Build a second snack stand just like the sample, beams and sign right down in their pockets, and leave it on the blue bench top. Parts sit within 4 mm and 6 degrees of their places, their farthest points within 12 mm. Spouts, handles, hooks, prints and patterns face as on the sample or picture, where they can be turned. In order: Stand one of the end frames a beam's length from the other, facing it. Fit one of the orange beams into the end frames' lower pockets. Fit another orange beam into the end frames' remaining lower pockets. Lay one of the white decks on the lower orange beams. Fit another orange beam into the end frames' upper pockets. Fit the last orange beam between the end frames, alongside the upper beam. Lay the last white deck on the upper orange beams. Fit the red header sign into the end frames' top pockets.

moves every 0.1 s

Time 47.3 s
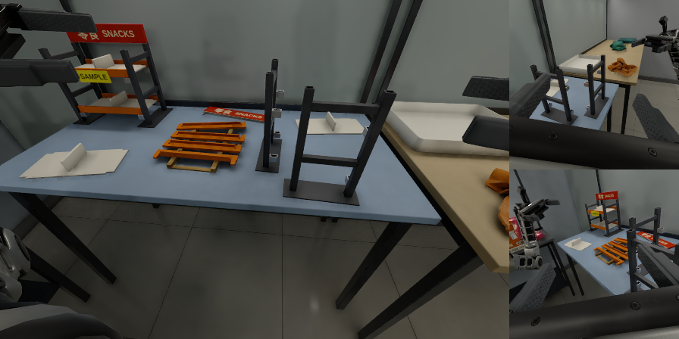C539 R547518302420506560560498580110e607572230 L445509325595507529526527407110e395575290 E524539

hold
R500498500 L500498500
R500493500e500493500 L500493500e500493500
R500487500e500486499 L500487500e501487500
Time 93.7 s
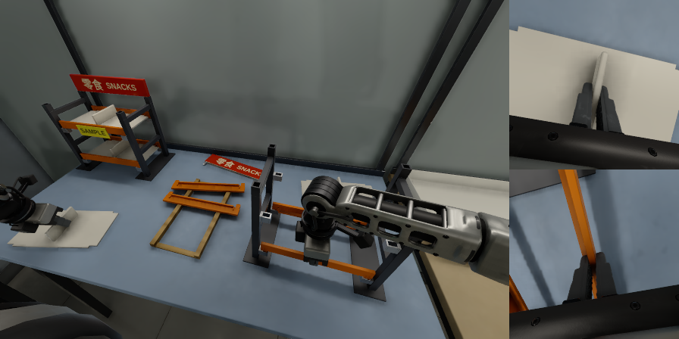C539 R531622316510599497473500404007e582553275 L350632349501592538600500498008e376531284 E524539

R500506500
hold
hold
R501503500
R500501500500500500521
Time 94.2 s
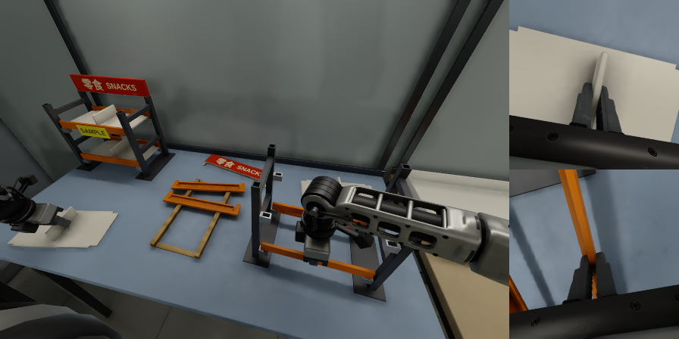C539 R531622316510599497473500404009e582553275 L350632349501592538600500498008e376531284 E524539

R500500500
hold
R500499500
R500498500 L500500500
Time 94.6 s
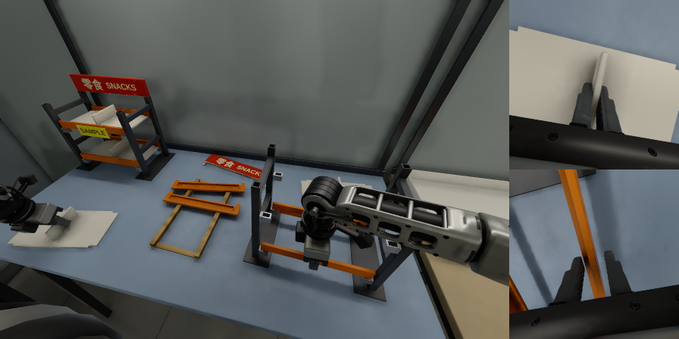C539 R531622316510599497473500404028e582553275 L350632349501592538600500498008e376531283 E524539

R499491500 L500497500
R499482501 L500492500
R501469502500499500500 L504485499499501499500
R502459503500497500500 L511478498499503498500
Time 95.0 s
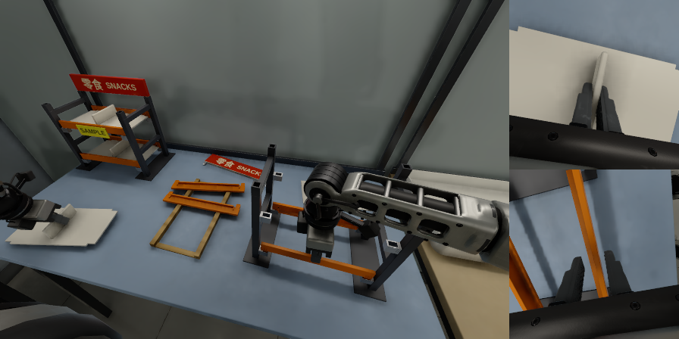C539 R531612317510599497474500403028e583549275 L351627349502593537600499497008e376529281 E524539

R507452504499494500500 L523473497498506496500
R512449505499491500500 L534472496496508494500e496486482
R518448506499489500500 L544473495495510493500
R523450507499487500500 L550474493495512492500
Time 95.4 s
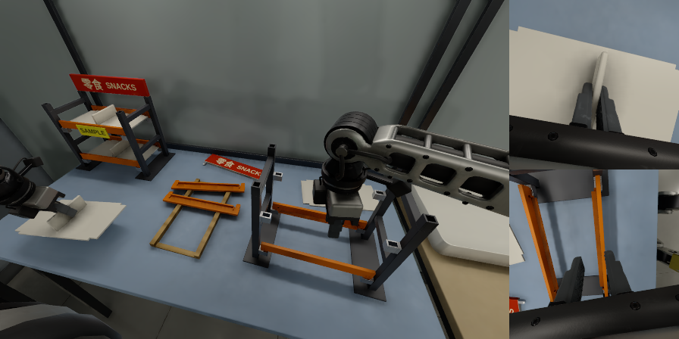C539 R537589319510599498488499401028e587538275 L367616347515594531598490484008e374522274 E524539

R529454507499486500500 L553475492495512492500
R533457506499486500500 L553474492495511493500
R539463505499487500500e517476486 L552473492494510493500
R544469504498487500500e519474482 L551473491494509493500
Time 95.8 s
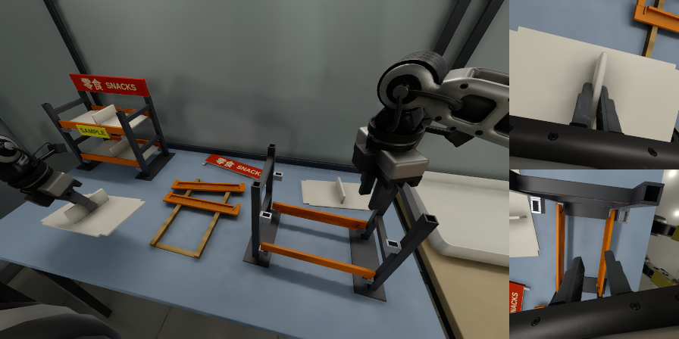C539 R553572322510599499509498400028e594527270 L390604343528594519593478470008e374517270 E524539

R548477503498486500500e520479479 L551473491494508494500
R552484501499485500500 L550472491494508495500
R555492500498485500500 L550472491495507495500
R556496501498485500500 L549471490495506496500e500502502
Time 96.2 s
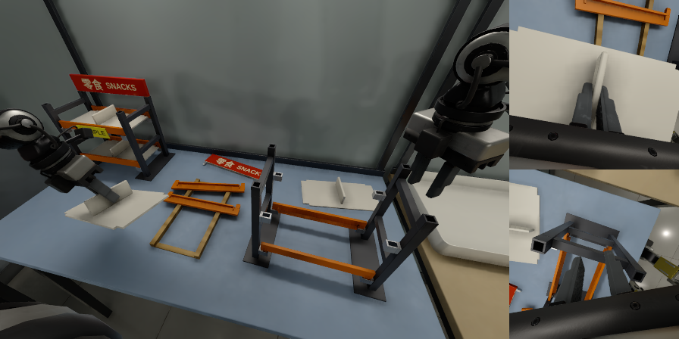C539 R576566322510599498531495405028e603521261 L411592339536593508587469462008e375514270 E524539

R555499502498485500500 L548471490494505497500
R554501505498485500500 L548471491494504497500
R550504509498485500500 L548471491495504497500
R543505512498486500500 L548471491495504498500
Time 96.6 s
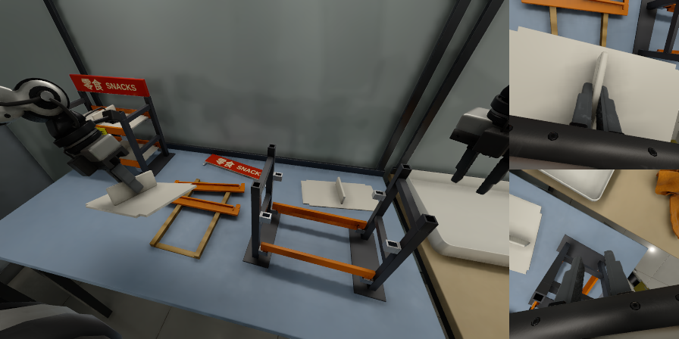C539 R598567325510600497551493414028e607522256 L432580335540592498584463459008e375517274 E524539

R532504512499489500500 L547471491495503499500
R520503511499493500500 L547471491495502500500
R510501506 L548471492495501501500
R503500502500499499500 L548472493496501501500
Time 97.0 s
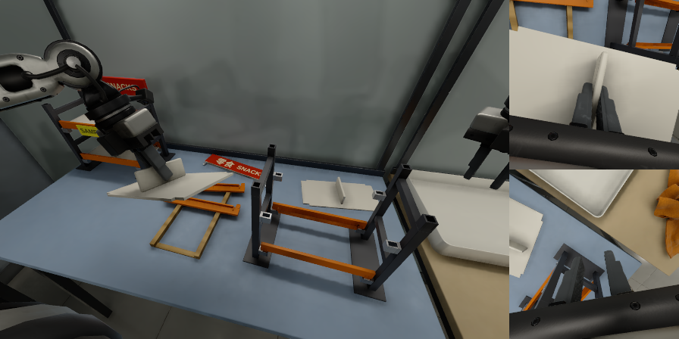C539 R606567329510599497558492419028e605523259 L453567331538592490583461460008e378526287 E524539

L548473494496500502500
L549475495496500503500e543534559
L551479496496500504500e552523557
L552481497496499505500e557511551
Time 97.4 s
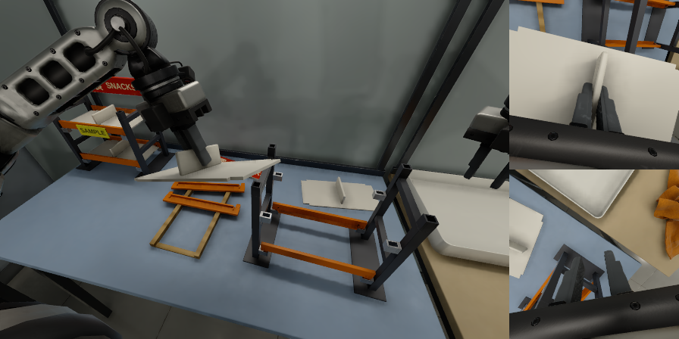C539 R606567329510599497558492419028e605523259 L475557329533593485585464462008e395540311 E524539

L553485499496499506500e557495543
L554488500496499506500e553480534
L554491502497498507500e552471527
Re500500500 L554494503498497508500e553469520
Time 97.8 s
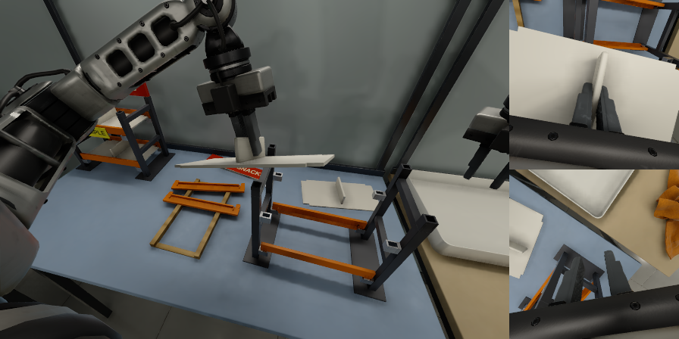C539 R606567329510599497558492419028e605522259 L498552330522596481590472465008e419533327 E524539

L553497505498497509500e557471515
L553499506498498509500e559473509
L553502506498498510500e563474503
L552504507499497511500e565475496
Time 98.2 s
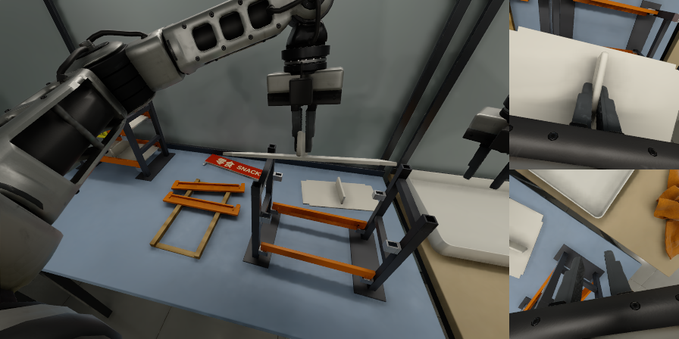C539 R606568329510599497558492419028e605523259 L521552333507597479594487469008e445521331 E524539

L548505507500497511500e563477489
L540505507500498509500e557485486
L528503506500499506500e542493487
L516502504499499503500
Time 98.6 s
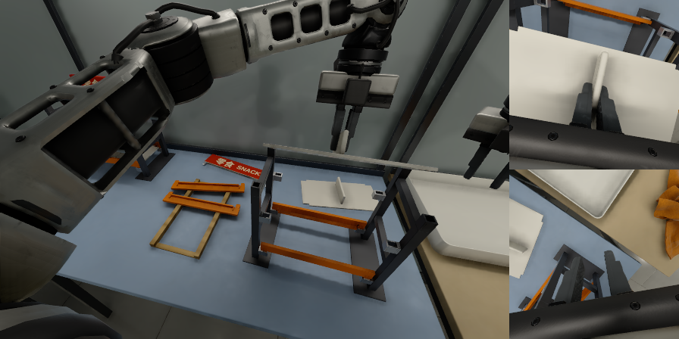C539 R606567329510599497558492419028e605522259 L536554335495598479596499472008e470514326 E524539

L507502502499499501500
hold
L500500500500500500500
hold
L500501500
L500505500
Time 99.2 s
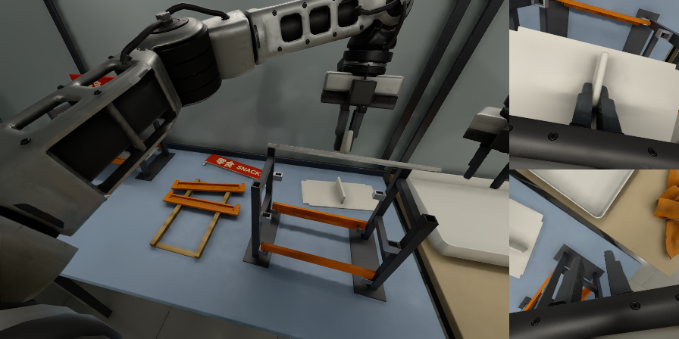C539 R606567329510599497558492419028e605522259 L537554336494598479596500473008e473514325 E524539

L500511500
L500521501
L501530501
L501538501
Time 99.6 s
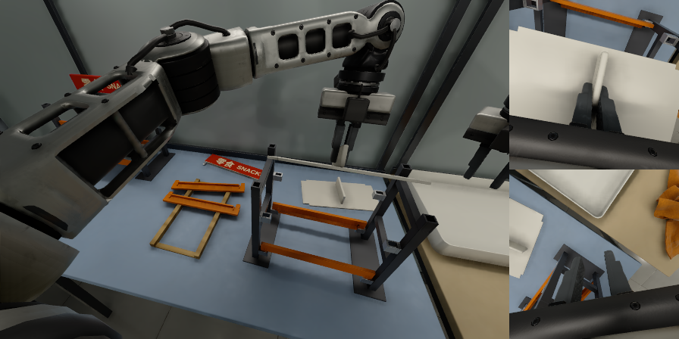C539 R606567329510599497558492419028e605522259 L537563336494598479596500473008e472519326 E524539

L501543500
L500546500
L500546500501500500500
L500546500
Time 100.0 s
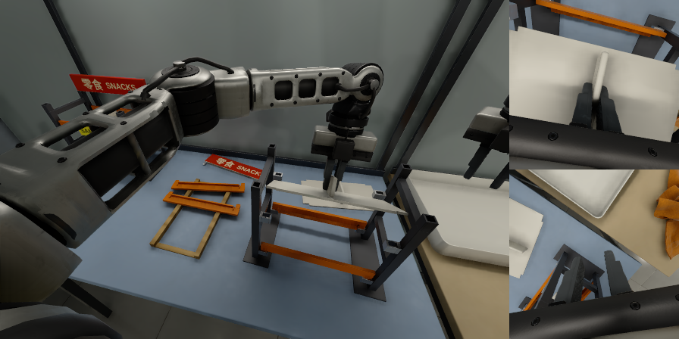C539 R606567329510599497558492419028e605522259 L537583336494598479596500473008e471528328 E524539

L500545500501500500500
L500540500504500499500
L500533500507500498500
L500523499512500497500
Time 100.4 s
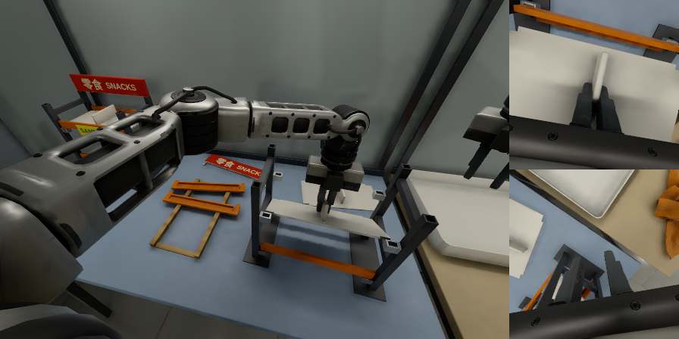C539 R606567329510599497558492419028e605522259 L537601336495599485596500473008e470536328 E524539

L500516498515500496500
L500511498517500494500
L500509498518500494500
L500508498518500495500
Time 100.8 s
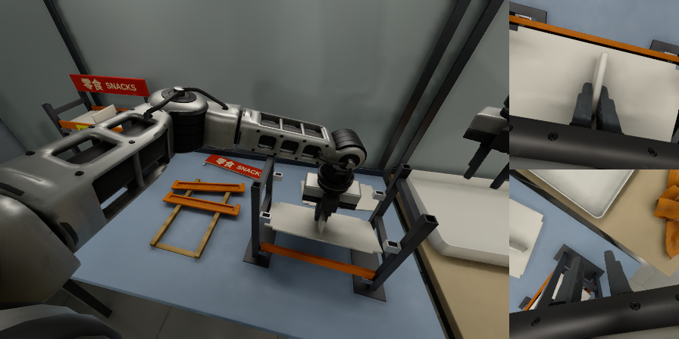C539 R606567329510599497558492419028e605522259 L537607335503599510596500473008e465536330 E524539

L500508498518500495500
L500507499518500495500
L500506499516500496500
L500505498512500497500
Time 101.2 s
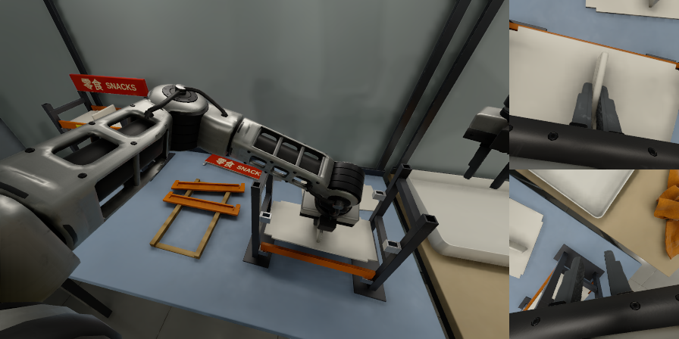C539 R606567329510599497558492419028e605522259 L537610335510593536596500473008e465535330 E524539

L500503498508500498500
L500501499504500499500
L500500500
hold
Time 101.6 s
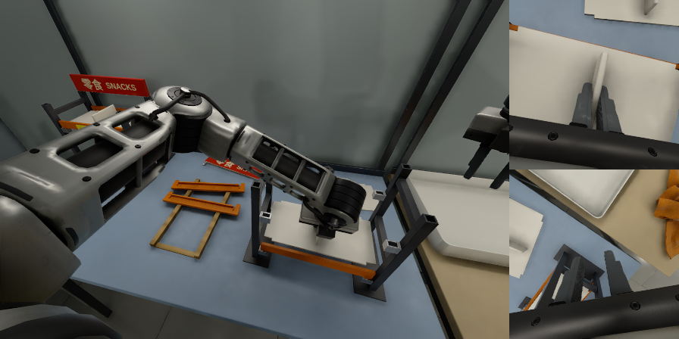C539 R606567329510599497558492419028e605522259 L537611334512590543596501473008e466535329 E524539

hold
L500502500500500499500
L500504500
L500505500
L500504500
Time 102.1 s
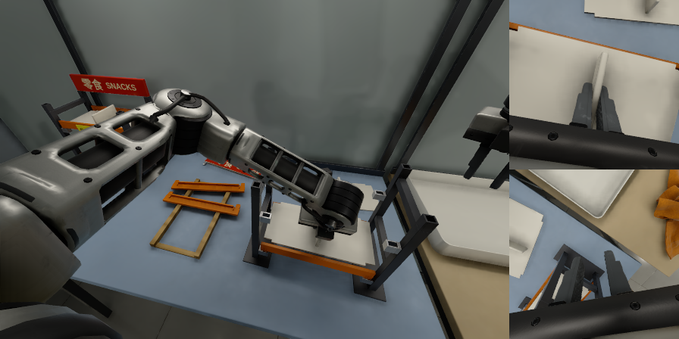C539 R606567329510599497558492419028e605522259 L537613334512590543596500473008e466536329 E524539

L499504498
L499504497
L499504498498500500500
L500504500496500500500
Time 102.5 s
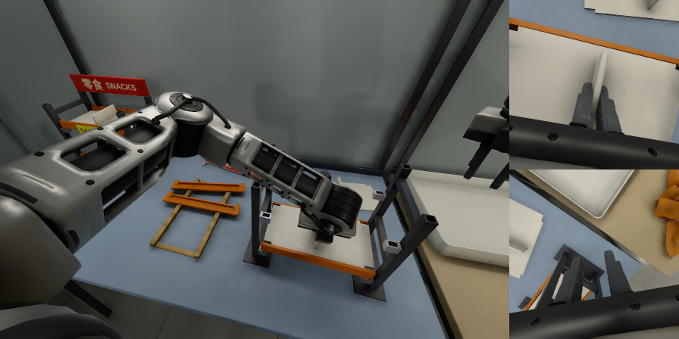C539 R606567329510599497558492419028e605522259 L537615333513590542596499472008e466538329 E524539

L500505501495500499500e496500501
L500505501495500498500
L498503502
L497502501
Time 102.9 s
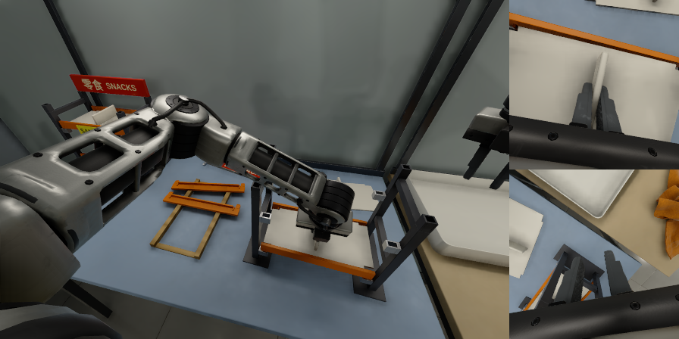C539 R606568329510599497558492419028e605523259 L537617334514592536596496473008e464539330 E524539

L498503500500501501500
L500505500501500502500
L501505500501500502500
L501505500501500502500
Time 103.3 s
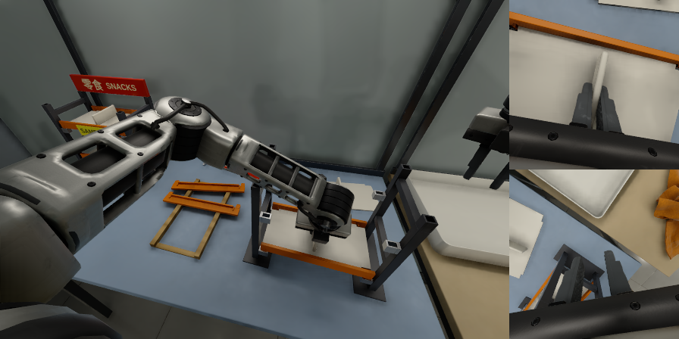C539 R606568329510599497558492419028e605523259 L536619334512592537596498473008e465539329 E524539

L501503499
hold
hold
L500502500500500499524
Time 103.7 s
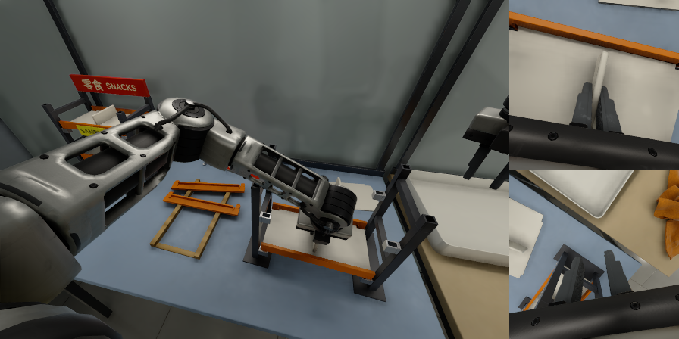C539 R606568329510599497558492419028e605523259 L537619334511592537596500472008e466540329 E524539

hold
hold
hold
L500499500500500500500
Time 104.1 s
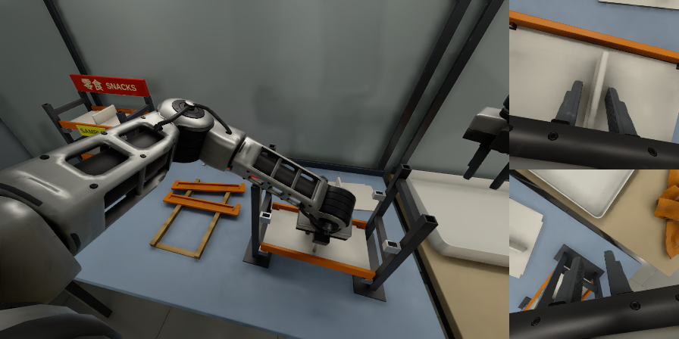C539 R606568329510599497558492419028e605523259 L537620334511592537596499472032e466540329 E524539

L500494499
L499487497
L497475494500501500500
L494464493500502501500
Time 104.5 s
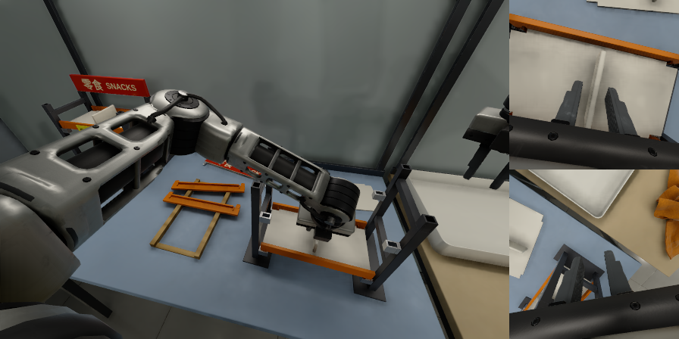C539 R606568329510599497558492419028e605523259 L536612332511592537596500471032e465537330 E524539

L491455494500505502500
L488450498500508503500e483467503
L484448502500512503500e475464502
L480449506500514504500
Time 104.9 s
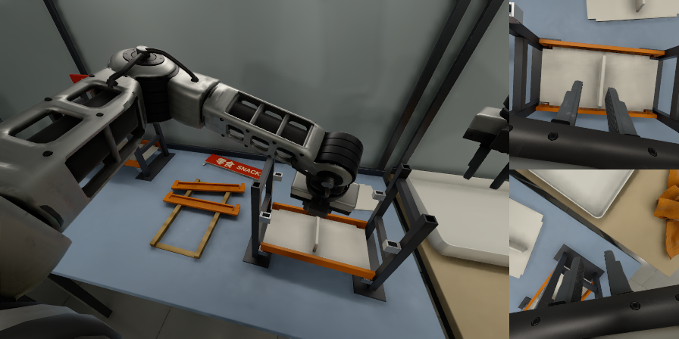C539 R606568329510599497558492419028e605522259 L530590332513593535591503458032e457523331 E524539

L476452508500516505500
L472455509500517505507
L466460512500517504500
L462466514500518504507
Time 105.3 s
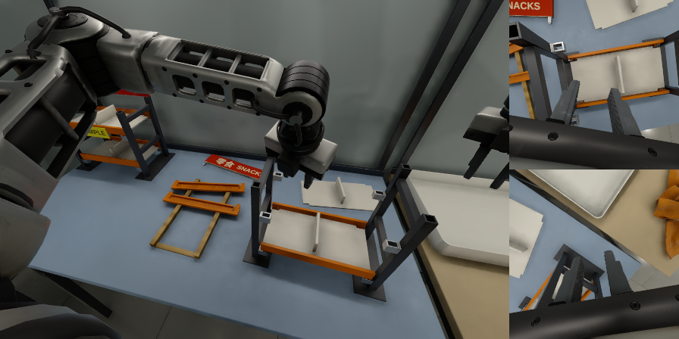C539 R606567329510599497558492419028e605522259 L516571336516593532577509437045e439513330 E524539

L457476516500518504500
L454485519500518504500
L453495522499518503500e449508484
L453504524499518503500e453512482
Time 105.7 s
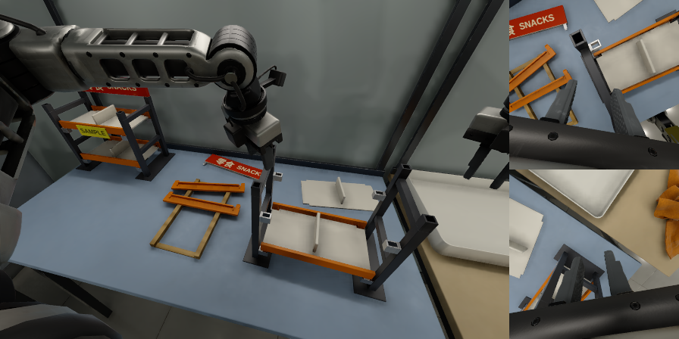C539 R606568329510599497558492419028e605523259 L496566345519594526557511418046e417514324 E524539

L456514526499518503500e459516482
L459522526499518503500
L463529525499518503500
R500500500 L468536523498518503500
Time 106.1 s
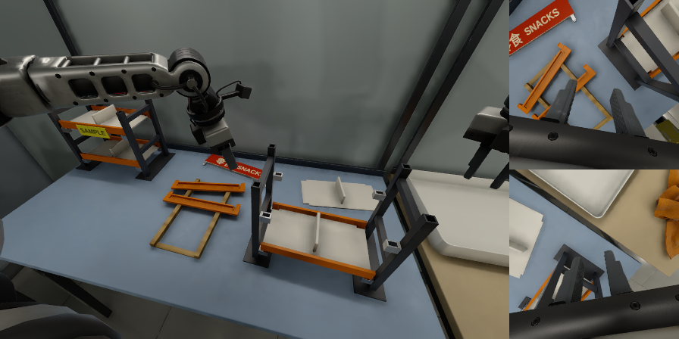C539 R606567329510599497558492419028e605522259 L479576356522596519532511406046e402522317 E524539

L472542520498518503500
L475546516498518503500
L478549513497518503500
L480550510497518503500
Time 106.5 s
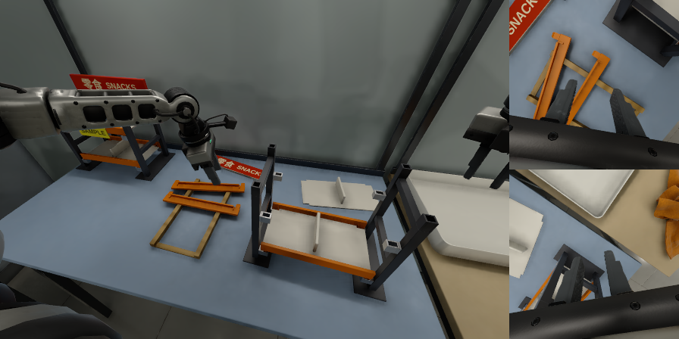C539 R606567329510599497558492419028e605522259 L468597362522597508506507400046e399529316 E524539

L481551508497518503500e507512506
L482550507497517503500e511513508
L485544505497515502500e510513507
L488536503497512502500e511512507
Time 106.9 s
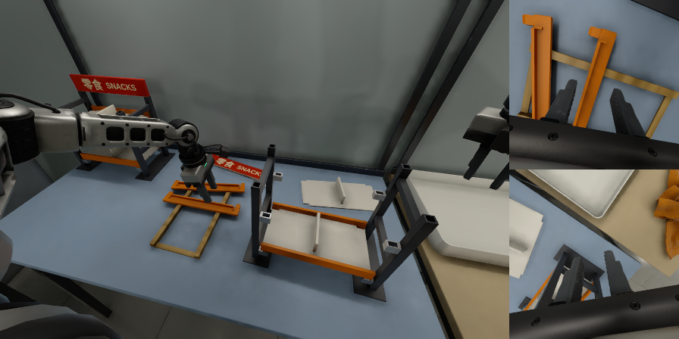C539 R606567329510599497558492419028e605522259 L461617365519598498482502402046e403535318 E524539

L492523502498507502500
L496512501500504501500
L499505500
L500501500500500500500
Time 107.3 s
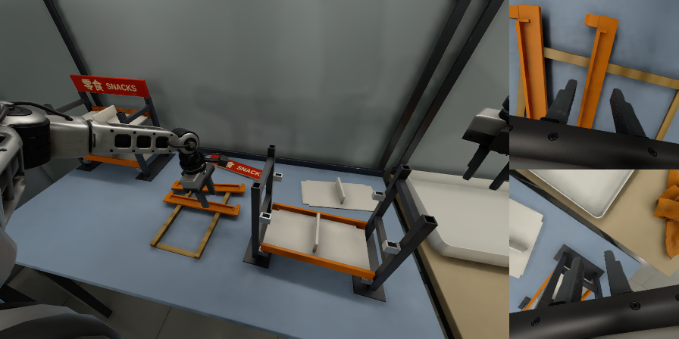C539 R606568329510599497558492419028e605523259 L459623365517598497476501403046e405538320 E524539

hold
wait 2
L501502500
L501506500
L502512500
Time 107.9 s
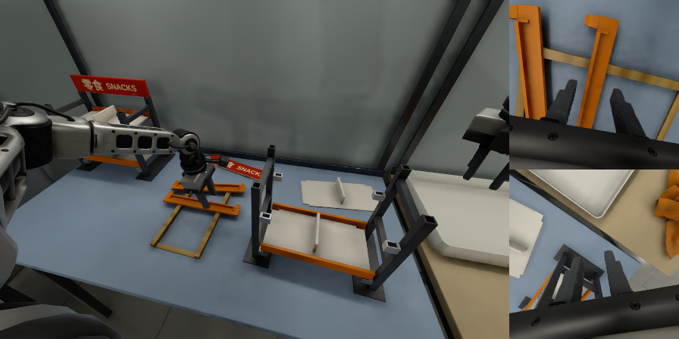C539 R606568329510599497558492419028e605523259 L460624365517598496477500403046e406538320 E524539

L503517499
L503519499
L503518499
L502513500
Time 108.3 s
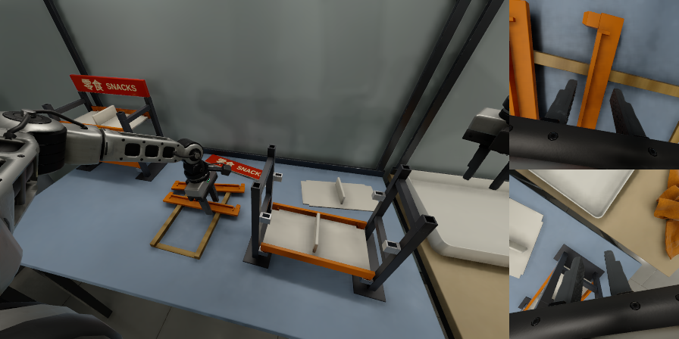C539 R606568329510599497558492419028e605523259 L461632365517598496477500403046e408542321 E524539

L502507500
L501503500
hold
hold
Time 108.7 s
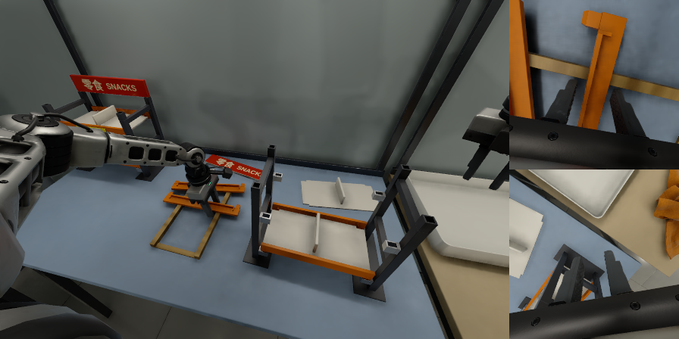C539 R606568329510599497558492419028e605523259 L462634365517598496477500403046e409543322 E524539

L500500500500500500460
L500500500500500500460
L500500500500500500460
L500500500500500500490
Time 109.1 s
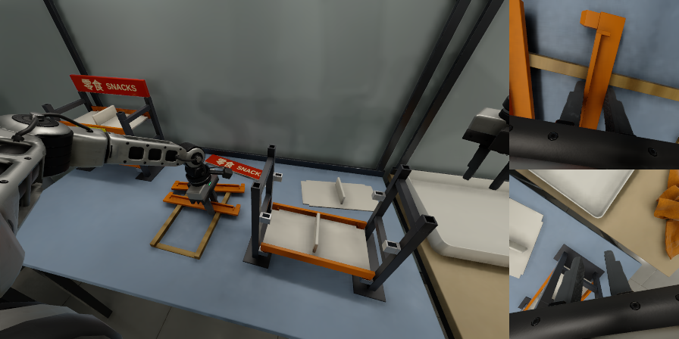C539 R606568329510599497558492419028e605523259 L462634365517598496477501403026e409543322 E524539

L500499500500500500490
L500496500500500500490
L500491500
L500482500499499500500
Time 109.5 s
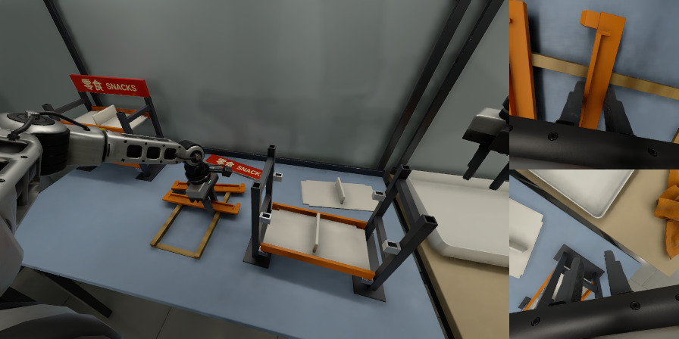C539 R606568329510599497558492419028e605523259 L461631365517598496477500403026e409542321 E524539

L502474501499498499500
L506464503498496498500
L509458504496493496500
L513452506494489493500
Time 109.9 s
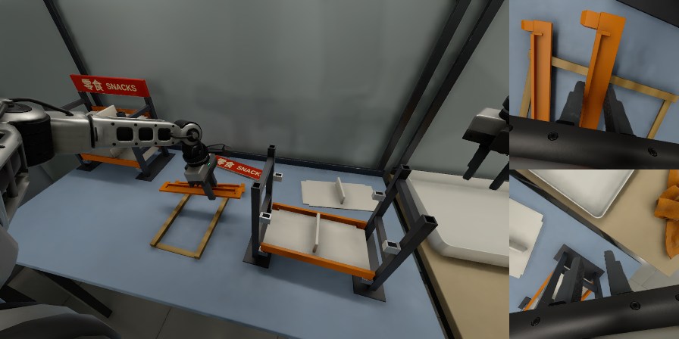C539 R606568329510599497558492419028e605523259 L464615366523597494485497401026e406537320 E524539

R499500501 L517450507493486492500e499484501
R495499503502498501500 L520448508492485491500
R491497507505495501500 L523448508492486490500
R484495513508492501500 L524448508492486490500
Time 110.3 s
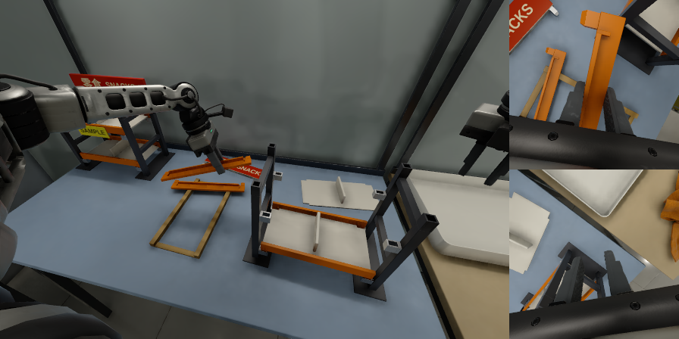C539 R603566331509600502562496422028e605522259 L473591370538592489506486401026e406530321 E524539

R478494517511490502500 L526449508492486490500
R474493520513488502500 L529450508492486490500
R472493521514487502506 L531451508492486489500
R470492522514487503500 L533452508492486489500
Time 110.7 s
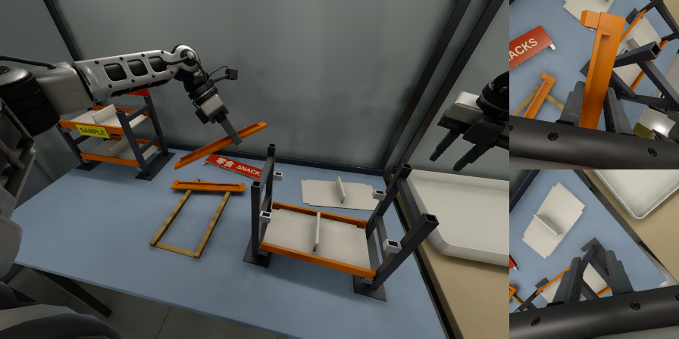C539 R591563340504597523575512435034e606523258 L486570373555583488524471407026e410526323 E524539

R470492522514487503500 L534453508492487489500e515486506
R470491522514487503500 L537455508493487489500
R470491522514487503500 L540457508493487488500
R470491522514487503500 L543460507493487488500
